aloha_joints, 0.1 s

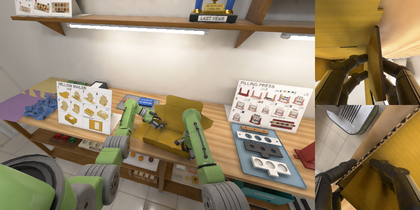R joints -21 -5 84 23 60 -152 45, 468 -68 29, -19 -14 -97, 76 60 -23, 21, tips 19 -27 147, 18 11 147, -18 34 147, -18 -21 147. L joints 14 34 19 37 106 -127 -148, 624 113 44, 1 -87 -48, 99 -5 10, 0, tips 18 8 145, 18 -4 145, -18 -3 145, -18 9 146. Torso joints 646. Base. Camera 115 23 681, 72 19 -67, 26 -97 0
[0.244, 0.599, 0.327, 0.652, 1.845, -2.224, -2.575, 0.00, 0.018, 0.008, 0.145, 0.018, -0.004, 0.145, -0.018, -0.003, 0.145, -0.018, 0.009, 0.146, -0.362, -0.090, 1.466, 0.398, 1.046, -2.661, 0.786, 0.17, 0.019, -0.027, 0.147, 0.018, 0.011, 0.147, -0.018, 0.034, 0.147, -0.018, -0.021, 0.147, 0.646, 0.000, 0.000, 0.000]

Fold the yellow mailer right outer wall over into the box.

[0.243, 0.599, 0.323, 0.652, 1.842, -2.221, -2.581, 0.00, 0.019, -0.019, 0.129, 0.018, 0.034, 0.116, -0.018, 0.034, 0.116, -0.018, -0.033, 0.116, -0.361, -0.089, 1.465, 0.398, 1.046, -2.661, 0.786, 0.13, 0.019, -0.026, 0.147, 0.018, 0.006, 0.147, -0.018, 0.032, 0.147, -0.018, -0.021, 0.147, 0.646, 0.000, 0.000, 0.000]
